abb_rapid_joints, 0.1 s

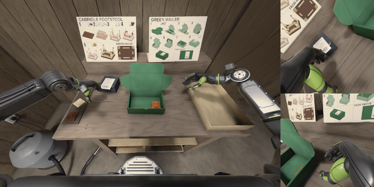R joints 38 60 -28 84 113 -63 5, 513 -287 1014, -17 75 -64, 97 23 1, 37, tips 15 21 124, 21 73 125, 4 73 125, -12 73 122, -27 76 109. L joints 64 72 -66 119 65 -61 31, 466 273 977, 1 0 -100, -95 32 0, 77, tips 14 0 125, 21 -93 126, 4 -93 125, -12 -94 122, -28 -95 107. Torso joints 443. Base. Head 0 49. Camera 100 0 1409, 66 0 -75, 0 -100 0
T_ROB_R: MoveAbsJ [38.4,60.4,-28.3,84.2,113.2,-63.1,5.1], vmax, fine, tool0;
T_ROB_R: g_MoveTo 37.0;
T_ROB_R: Set_thumb [14.9,20.9,124.4];
T_ROB_R: Set_index [20.9,72.7,125.3];
T_ROB_R: Set_middle [4.4,73.1,125.1];
T_ROB_R: Set_ring [-12.0,73.4,121.9];
T_ROB_R: Set_little [-27.1,75.9,109.1];
T_ROB_L: MoveAbsJ [64.2,71.6,-65.7,118.9,64.5,-60.5,30.7], vmax, fine, tool0;
T_ROB_L: g_MoveTo 77.5;
T_ROB_L: Set_thumb [14.4,-0.4,124.6];
T_ROB_L: Set_index [21.4,-92.6,125.6];
T_ROB_L: Set_middle [4.0,-93.2,125.3];
T_ROB_L: Set_ring [-12.3,-93.6,121.8];
T_ROB_L: Set_little [-27.9,-95.1,107.0];
Set_torso [443.1];
Set_base [0.0,0.0,0.0];
Set_head [-0.1,48.7];

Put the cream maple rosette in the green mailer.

T_ROB_R: MoveAbsJ [38.4,60.3,-28.4,84.1,113.1,-63.1,5.1], vmax, fine, tool0;
T_ROB_R: g_MoveTo 37.3;
T_ROB_R: Set_thumb [15.2,21.2,124.5];
T_ROB_R: Set_index [20.9,72.9,125.4];
T_ROB_R: Set_middle [4.5,72.8,124.8];
T_ROB_R: Set_ring [-12.0,73.3,122.0];
T_ROB_R: Set_little [-27.0,75.8,109.0];
T_ROB_L: MoveAbsJ [62.6,77.6,-64.6,111.4,78.9,-53.4,7.5], vmax, fine, tool0;
T_ROB_L: Set_thumb [14.6,-1.2,124.6];
T_ROB_L: Set_index [21.3,-92.0,125.6];
T_ROB_L: Set_middle [4.1,-92.7,125.3];
T_ROB_L: Set_ring [-12.2,-93.0,121.7];
T_ROB_L: Set_little [-27.3,-94.4,107.1];
Set_base [-0.2,0.0,0.0];
Set_head [0.0,48.6];
